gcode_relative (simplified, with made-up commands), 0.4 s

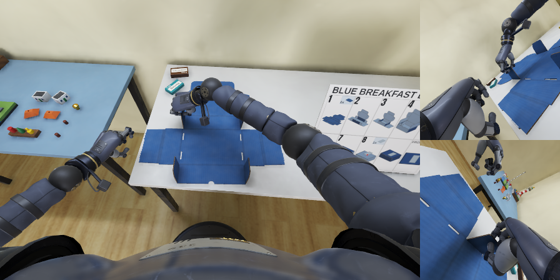R 607 103 53, 32 7 -95, 1 100 8, 0, tips 18 41 102, 19 56 105, 7 45 64, -9 40 59, -21 39 53. L 462 285 71, 53 -27 -81, -72 37 -59, 22, tips 16 -21 107, 17 -72 108, 6 -43 74, -10 -40 66, -22 -39 60. Base. Head -1 58. Camera 117 -2 636, 53 -1 -85, -2 -100 0

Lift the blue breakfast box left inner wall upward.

T1 G91 G1 X-0.4 Y-2.5 Z12.0
T1 M100 (index) -0.3 -1.5 -1.0
T1 M100 (middle) 0.0 -0.1 -1.0
T1 M100 (ring) -0.8 1.6 -1.9
T1 M100 (little) -0.6 1.5 -1.7
T2 G91 G1 X0.0 Y0.0 Z0.0 A0.0 B0.0 C0.0 S22.2
